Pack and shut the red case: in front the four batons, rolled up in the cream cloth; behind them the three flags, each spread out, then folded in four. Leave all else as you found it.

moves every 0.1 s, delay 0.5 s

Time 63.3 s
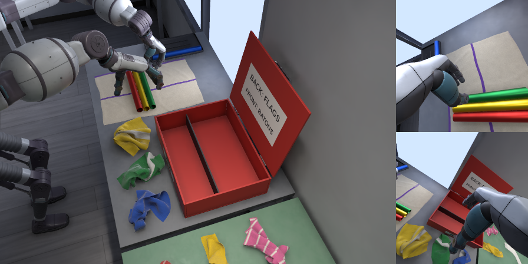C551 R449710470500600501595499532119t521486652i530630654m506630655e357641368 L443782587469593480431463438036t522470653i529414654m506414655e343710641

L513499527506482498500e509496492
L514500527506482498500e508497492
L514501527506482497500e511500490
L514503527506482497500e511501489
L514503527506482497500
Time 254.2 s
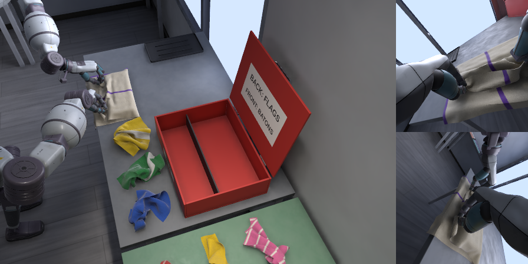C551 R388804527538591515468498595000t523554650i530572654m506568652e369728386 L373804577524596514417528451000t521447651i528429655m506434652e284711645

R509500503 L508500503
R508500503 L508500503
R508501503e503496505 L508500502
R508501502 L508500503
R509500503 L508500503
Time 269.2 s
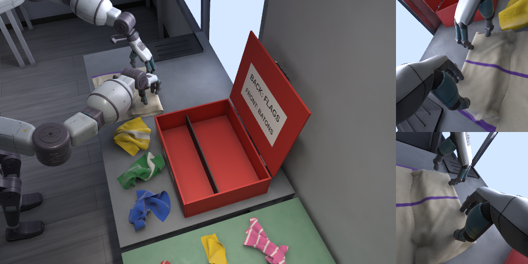C551 R443799545500600501544499590060t522518653i530598655m506599655e380731422 L426796593482598509412480543060t521483653i530402654m506402654e311701626

R501501503501500499500 L502506500494500489500
R501501505 L502507500492500485500
R501501505501500499500 L502507500493500486500i500499500m501499500e479514517
R504500504 L504506500495500490500i501498499e489509509
R507501503 L507504501m500500499e499506501
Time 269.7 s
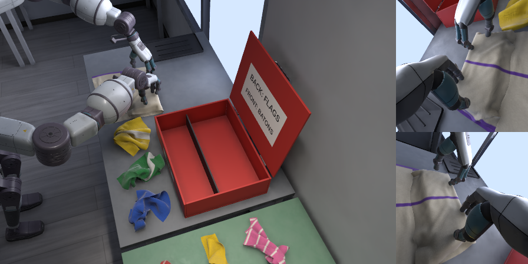C551 R443799545500600501544499590060t522518653i530598655m506599655e380731422 L427796593484598508412482543060t521483653i530402655m505402655e310702627

R509501503 L509502502
R509501503 L510502502i500498500
R509501503 L509501503
R509502503 L509502503
R509502503e501498507 L509502503i500499501
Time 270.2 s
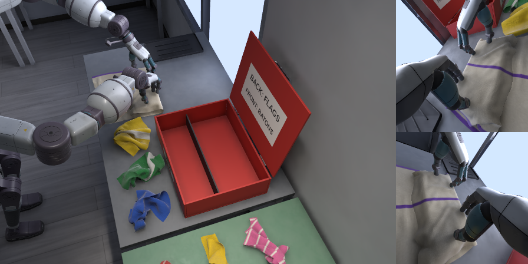C551 R444799547502600502544498590060t522518653i530598655m506599655e380731423 L429799593503600499410503544060t521483653i530402654m506401655e303707634

R508503503 L509502502i500500501
R508503502 L508503503i500501500
R506503502 L506503502t501499500
Li500501500
L502503500
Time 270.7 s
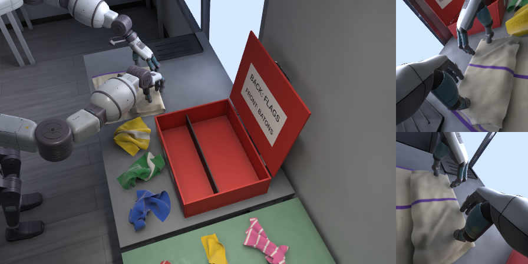C551 R448799549501600502544498590060t521518653i530598655m506599655e380731427 L433798594503600499410503544061t521483653i530400654m505401654e305710631

hold
L501503500
hold
R497500499 L496500499
R489495496 L489495496500500500500
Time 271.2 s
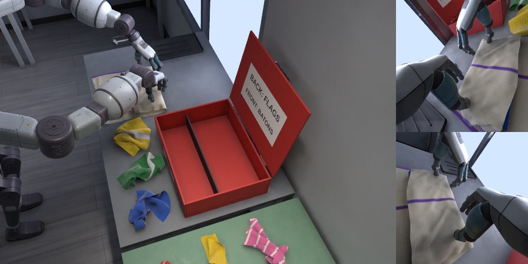C551 R451798550501600502544498590060t521518653i530598655m506599655e381731430 L436798595502600499410502544061t522483653i530401655m505401654e307710630

R482491494 L482491494
R477490492 L478490492e485482512
R475493491 L475493491
R475497491500500501500e498495480 L475496491
R476499492e498494482 L476498492
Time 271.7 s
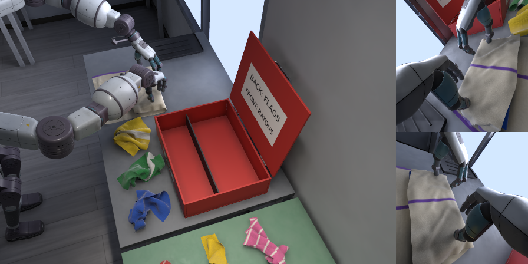C551 R449798549501600502544498590060t521518653i530598655m506599655e381731428 L434798594502600499410502544060t522482653i530402655m505401654e306709631

R476500492499500501500 L476499492500500501500
R476500491 L475501492
R475500491 L475501491
R476502491 L475502492500500501500e488490507
R476503492 L475503491e489489506
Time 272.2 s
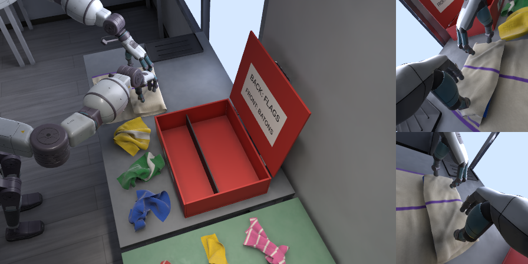C551 R437795545501600502544498590060t521518653i530598655m506599655e380728417 L422795590503600499410503544060t522482653i530402655m505401654e298702637

R477507492 L477506492
R479510493499500501500 L478510492
R485511496e498501494 L485510496
R496507499 L496506499
R505502502 L505502502
